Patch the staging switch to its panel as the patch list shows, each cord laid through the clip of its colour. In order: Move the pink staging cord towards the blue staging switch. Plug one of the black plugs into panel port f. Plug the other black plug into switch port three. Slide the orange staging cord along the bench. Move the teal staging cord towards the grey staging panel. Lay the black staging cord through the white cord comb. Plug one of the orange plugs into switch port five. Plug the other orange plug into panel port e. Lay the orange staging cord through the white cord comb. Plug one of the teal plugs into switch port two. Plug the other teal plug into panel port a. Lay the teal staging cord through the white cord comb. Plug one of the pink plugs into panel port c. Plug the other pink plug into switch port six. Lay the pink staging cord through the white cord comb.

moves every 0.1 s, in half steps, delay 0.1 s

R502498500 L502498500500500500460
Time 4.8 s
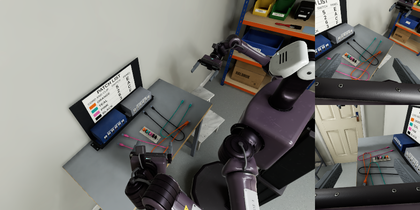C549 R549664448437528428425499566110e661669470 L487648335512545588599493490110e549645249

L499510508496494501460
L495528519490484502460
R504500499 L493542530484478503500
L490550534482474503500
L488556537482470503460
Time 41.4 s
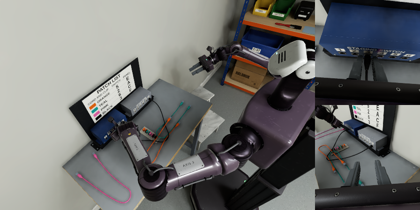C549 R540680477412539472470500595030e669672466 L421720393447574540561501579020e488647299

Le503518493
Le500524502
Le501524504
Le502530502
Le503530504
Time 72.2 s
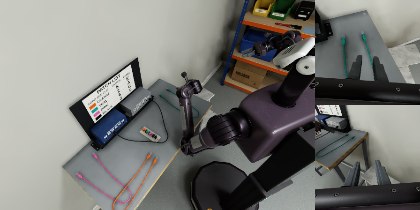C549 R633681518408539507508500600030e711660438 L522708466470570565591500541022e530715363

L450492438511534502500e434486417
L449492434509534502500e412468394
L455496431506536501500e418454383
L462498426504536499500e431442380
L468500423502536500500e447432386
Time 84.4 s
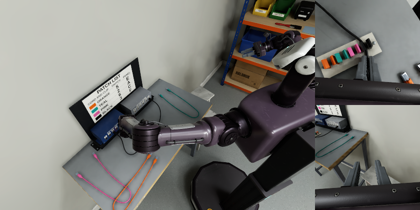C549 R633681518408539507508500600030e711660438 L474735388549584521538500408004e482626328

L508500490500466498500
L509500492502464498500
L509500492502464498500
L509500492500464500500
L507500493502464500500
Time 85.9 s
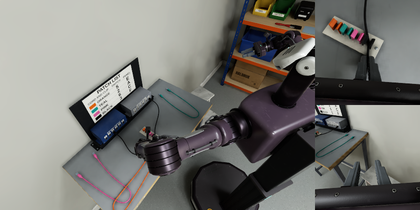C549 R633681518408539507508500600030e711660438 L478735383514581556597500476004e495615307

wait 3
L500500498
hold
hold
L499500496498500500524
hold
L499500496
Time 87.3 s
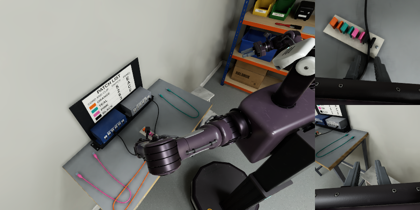C549 R633681518408539507508500600030e711660438 L477734382514582555597499476028e495615307

L498450490494488501500
L498446488494486501500
L498448488494488501500
L498456490494490501500
L499476494
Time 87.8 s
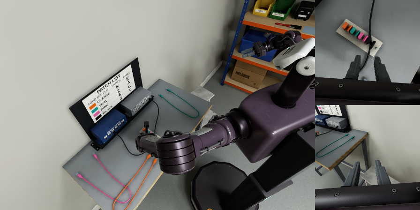C549 R633681518408539507508500600030e711660438 L476721379507585552599500487028e504605304

L499492496500498500500
hold
hold
L502484498500512500500
L503468493502526500503
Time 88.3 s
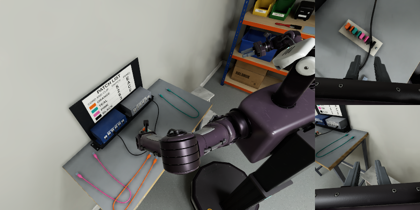C549 R633681518408539507508500600030e711660438 L476719379507586551599500488028e507602304

L499462486504532499500e510488500
L494462477506532499500
L483474454511530496500
L474490434519526492500
L468512423523524490500
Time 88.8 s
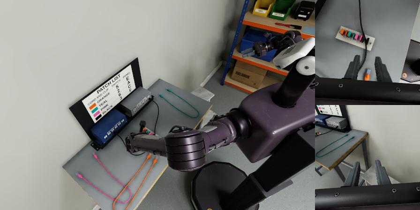C549 R633681518408539507508500600030e711660438 L474710371523582553592500460031e510599304

L467530421521520490500
L474536436515516491500
L484530456511510494500
L494516479506506497500
hold
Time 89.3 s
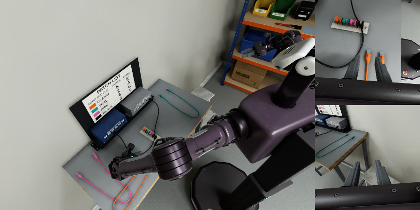C549 R632681518408540507508500600030e711660438 L466718355538570560584500446031e502610303

hold
hold
hold
hold
L507518505500500500495
L513538514
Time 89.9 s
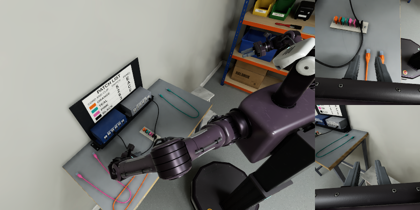C549 R633681518408539507508500600030e711660438 L467717355538571560584500446031e501610303

L518554521
L520560523
L518552519
L512536512
L508528509
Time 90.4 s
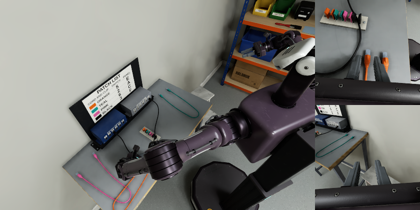C549 R632681518408539507508500600030e711660438 L471731360538570560584500446026e496617305

L508524509
hold
L502502500
hold
L502500500500502500474
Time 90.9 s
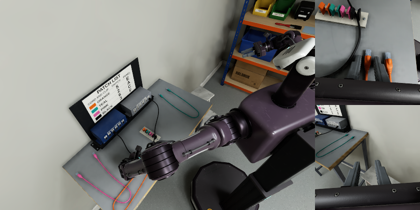C549 R633681518408539507508500600030e711660438 L472736362538571560584500446026e493621306

hold
L502500500500500500500
hold
hold
hold
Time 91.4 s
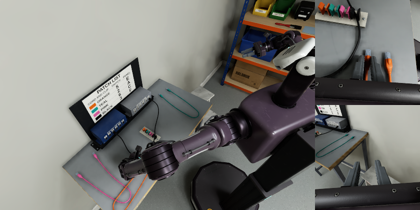C549 R633681518408539507508500600030e711660438 L472736362538571559584500446013e493621306

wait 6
L504478501500498500500
L511450504500496500500
L522424508500490500500e548448475
L535412514502484500500
L547418522502480500500
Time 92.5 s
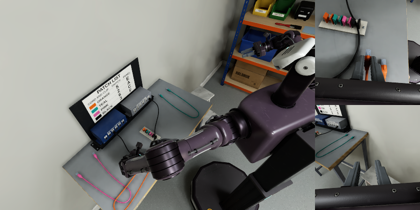C549 R632681518408540507508500600030e711660438 L474727364536571561586500449013e499613303

L554432527502474500500
L532452519502468500500
L502468502502466500500
L473482485502464498500
L453492474502464500500
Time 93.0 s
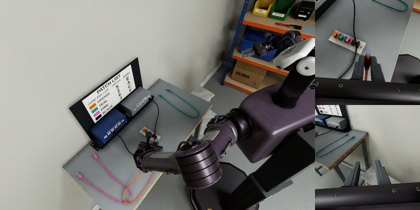C549 R633681518408539507508500600030e711660438 L483710368516570570597500477013e520602294

L439500466502464500500
L428504464500464500500
L424506463500464500500e502524479
L424508463500464500500
L428508471500464502500
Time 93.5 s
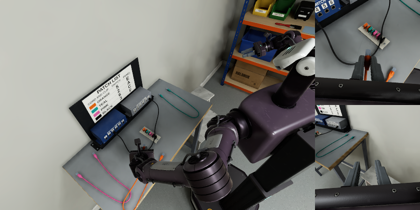C549 R633681518408539507508500600030e711660438 L466710360494569572600500508013e522606289

L430506484502462502500
L436504504504462501500
L444502527505464503500
L456498557507468505500
L466496581509470506500e467538500
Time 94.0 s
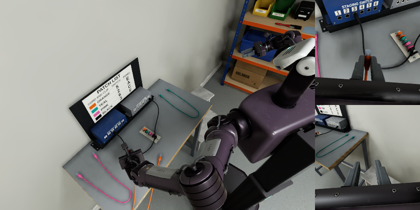C549 R633681518408539507508500600030e711660438 L447712359469567567591500542013e519612286

L477494598509472506500e458542506
L487492604510474508500e448542516
L488494604510476508500e441544523
L487498598510478508500
L487518574507484507500
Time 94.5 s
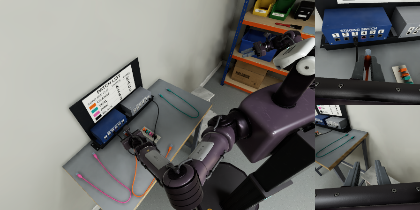C549 R633681518408539507508500600030e711660438 L441711386448559562577500564013e507624290

L486536547505490503500
L488546525502494502500
L492546510
L494528501
L500508498
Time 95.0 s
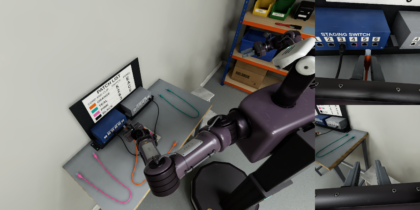C549 R633681518408539507508500600030e711660438 L437720399441555559570499571013e494633300

hold
hold
hold
hold
L500498500
hold
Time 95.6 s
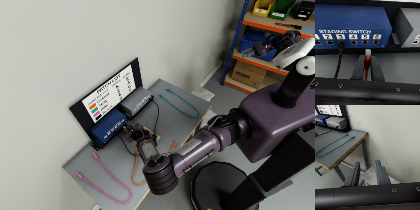C549 R633681518408539507508500600030e711660438 L437721399441555559571500571013e493634300

hold
hold
L489500504498502500500
L475502509498502498500
L476504511
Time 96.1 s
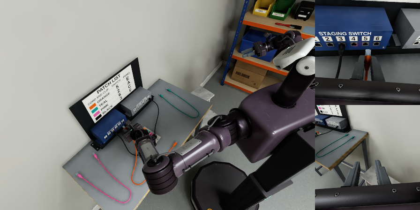C549 R633681518408539507508500600030e711660438 L435721400441555559571500570013e493634301

L482504511
L489500508
L495498505
L496498501
L496498501
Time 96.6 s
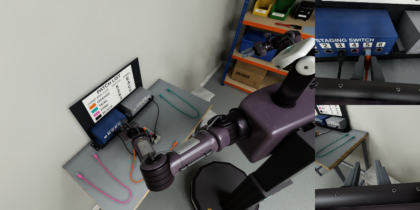C549 R633681518408539507508500600030e711660438 L431722403442556559571500570013e491636303

L496502501
L496504499
L493506497
L493504495
L493502493
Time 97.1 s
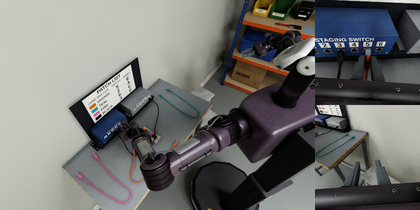C549 R633681518408539507508500600030e711660438 L431723402442556560572500570013e490636304

L493500495498498500500
L494496499493494493500
L494492501485486484500
L495490505482480481500
L493488507482480481500
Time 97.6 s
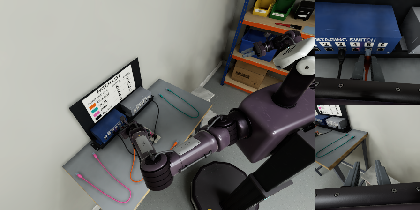C549 R633681518408539507508500600030e711660438 L431723403445568548565500576013e489638305

L491488508490488488500
L495492505495496495500
L496494503500498498500
hold
hold
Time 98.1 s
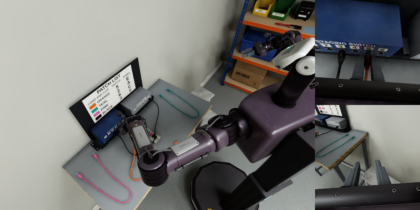C549 R633681518408539507508500600030e711660438 L430722404447575540561500579013e487640308

hold
L494494503
L491494506
L485494509
L482492513
L479492516
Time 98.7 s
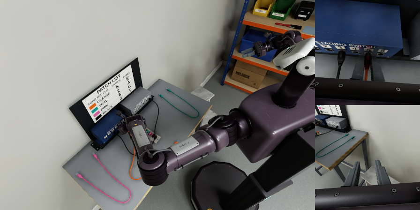C549 R633680518408539507508500600030e711660438 L430722404448575540561500579013e487640309

L475492519
L473492517
L475490517
hold
L478490514
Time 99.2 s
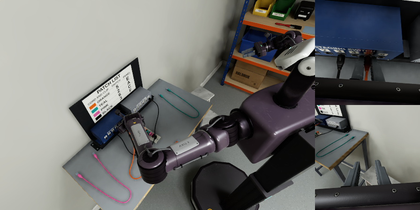C549 R633681517408539507508500600030e711660438 L428722405449577539561501579013e486642311

L487492506
L498492500
L500492500
L500494500
hold
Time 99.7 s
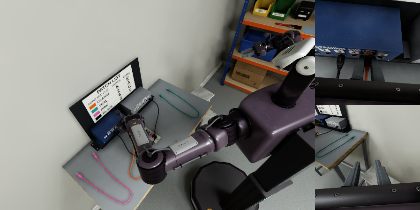C549 R632681518408540507508500600030e711660438 L428722405448575540561500579013e486641310

hold
L502498498500500500500
hold
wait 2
L502498498500500500510
L502498498500500500507
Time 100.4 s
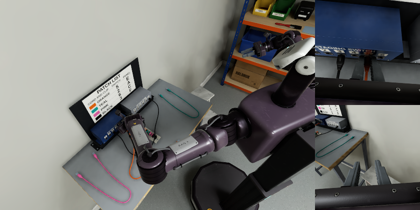C549 R633681518408539507508500600030e711660438 L428722405447575540561500579013e487640310

hold
hold
hold
hold
L504498497
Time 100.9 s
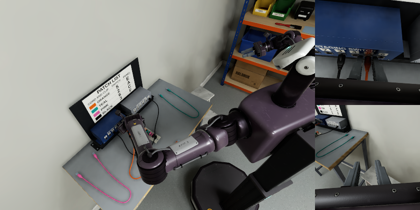C549 R633681518408539507508500600030e711660438 L428722405447575540561500579020e487640310

L511482492502500502500
L519460484503500504510
L535450479500510502500
L550456475500520500500
L555468478500528500500
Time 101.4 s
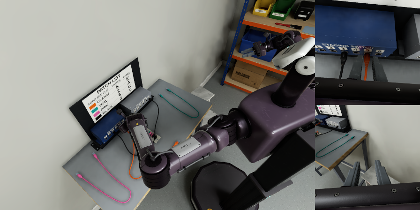C549 R632681518408539507508500600030e711660438 L433715402448574542563500577020e490637304

L554480482502534502500
L554490484502536502500
L554492484500536500500e533484470
L552490484500536500500
L552490482502536500500
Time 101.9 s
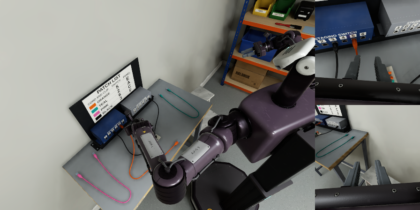C549 R633681518408539507508500600030e711660438 L448710397462573557584501555030e501630293

L553494480502536500500
L554494482502536500500
L554496482500536500500
L554500482500536500500
L554502482502536498500e516494489
